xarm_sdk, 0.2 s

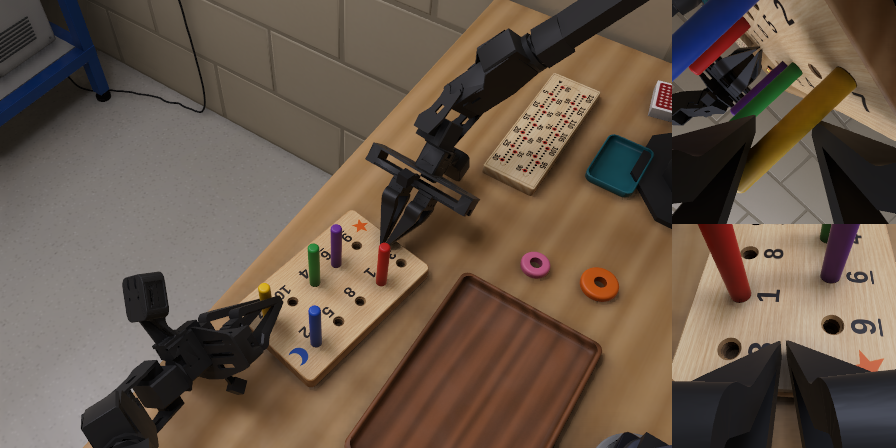R 377 -115 30, 5 73 -69, 100 -4 3, 3. L 434 66 67, -4 -97 -24, 71 14 -69, 31. Camera 132 341 771, 34 -48 -81, -82 -58 -1
right.set_servo_cartesian([376.8, -114.8, 30.4, 177.7, -46.7, 89.6])
right.set_gripper_position(39)
left.set_servo_cartesian([433.9, 66.5, 66.6, -109.1, 42.8, 164.3])
left.set_gripper_position(405)

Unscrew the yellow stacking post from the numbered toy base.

right.set_servo_cartesian([376.9, -114.8, 30.5, 177.6, -46.7, 89.8])
right.set_gripper_position(40)
left.set_servo_cartesian([436.4, 65.3, 67.4, -109.5, 42.1, 168.5])
left.set_gripper_position(242)
